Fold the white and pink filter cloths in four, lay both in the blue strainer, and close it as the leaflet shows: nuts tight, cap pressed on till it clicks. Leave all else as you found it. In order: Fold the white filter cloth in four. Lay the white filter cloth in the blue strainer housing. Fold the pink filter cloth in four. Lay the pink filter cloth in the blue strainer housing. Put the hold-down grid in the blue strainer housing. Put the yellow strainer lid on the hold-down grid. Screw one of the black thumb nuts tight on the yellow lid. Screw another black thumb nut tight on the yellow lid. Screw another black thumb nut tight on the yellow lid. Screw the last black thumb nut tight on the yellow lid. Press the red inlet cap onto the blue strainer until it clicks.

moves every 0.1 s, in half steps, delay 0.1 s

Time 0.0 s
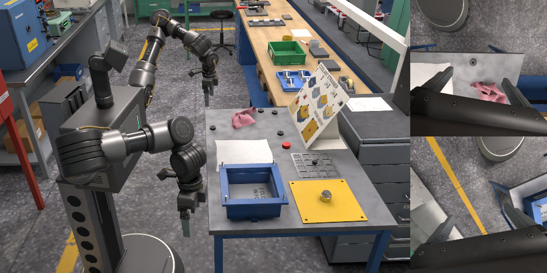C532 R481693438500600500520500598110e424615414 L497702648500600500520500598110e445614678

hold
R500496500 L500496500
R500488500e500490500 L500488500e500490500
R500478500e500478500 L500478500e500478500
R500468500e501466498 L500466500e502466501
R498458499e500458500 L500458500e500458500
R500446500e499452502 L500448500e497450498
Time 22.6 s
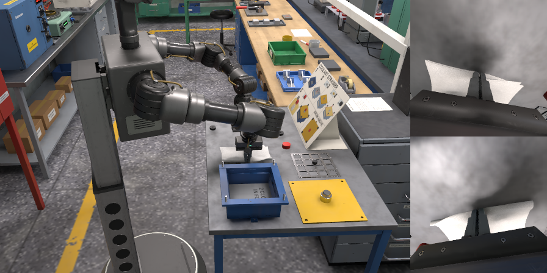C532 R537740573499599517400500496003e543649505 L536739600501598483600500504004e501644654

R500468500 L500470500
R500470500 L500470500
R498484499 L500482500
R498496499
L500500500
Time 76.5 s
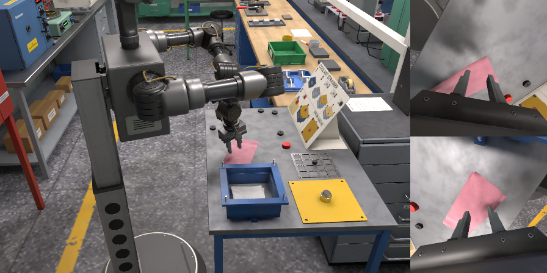C532 R528723572507599516420515442039e545621515 L524722606519598500578484560038e501627659

R581502548492414523500 L500508422479418509500
R572508552491420520504 L502510428479424504500
R552512543492438514500 L501510445483442502500
R534506529495458509500 L502506464488462500500
R518502513496478503500 L501502482496480500500
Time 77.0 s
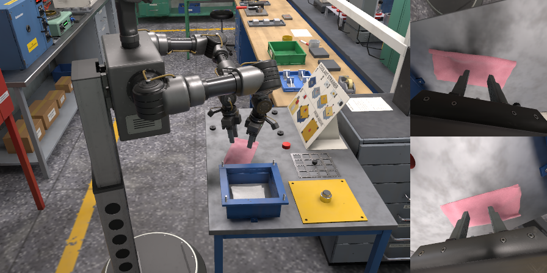C532 R543725583484598506466500406043e541620528 L524724591516599495533500594041e505634649

L499500493
L499500497500500500500
hold
R499500502
R498514499500502500500 L495514502500502500500
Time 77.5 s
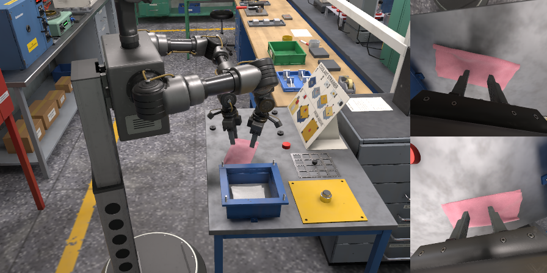C532 R544725583484599505469500405043e540620530 L524725590516599495530500595041e505634649

R497538494502502501500e502536492 L486536501500504500500e497524501
R498558487502504501500e504556489 L478556499500506500500e495538502
R500564488502504501500 L479564497498506499500e491546500
R500556491500504500500 L483558497
R497544496500502500490 L490544501500502500492
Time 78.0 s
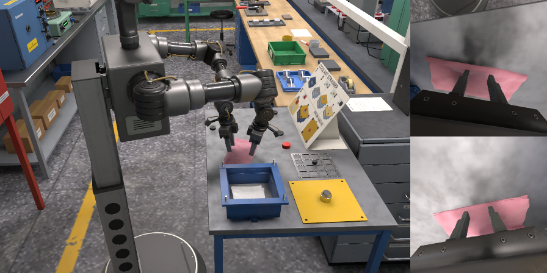C532 R544737581483598506466500406043e540631529 L520737589516598494534500594041e503643649

R498526499 L496526503500500500500
R500510500501498498481 L497510501500498500490
L498504499500498500490
R501504498500500500490 L501504498500500500490
L502504501500500500490
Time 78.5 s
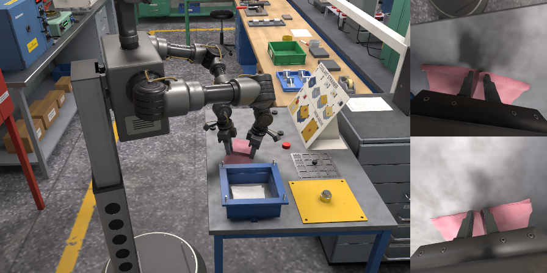C532 R544740581484598506467501406014e539633529 L519740589517598494534500594021e503646649

R501502498500500500494 L502504501500500500490
L499504502499500502495
L500502500
R500502500499502502500 L500502500500500500500
L500500500
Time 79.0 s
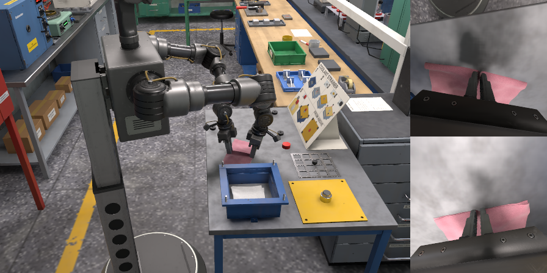C532 R544740581484598507467501406009e540633529 L519740589516598494534500594008e502646649

R500500500
L502500501500500500497
hold
hold
L500498500
hold
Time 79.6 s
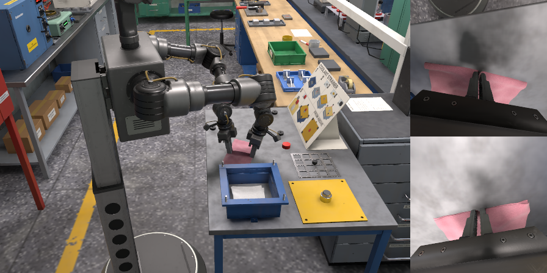C532 R544740581483598507466500406009e540633529 L519740589516598494534500594004e502645649

L500500500500500500490
hold
hold
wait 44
R500500500 L500498500
hold
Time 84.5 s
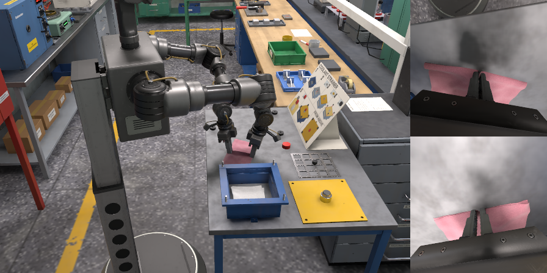C532 R544740581483598506466500406009e540633529 L519740589517598494534500594004e502645649

R498498499 L500496500
R499492497 L500492500
R501476498 L500476500
R500466500 L500466500
R497474501500500500495 L500474500
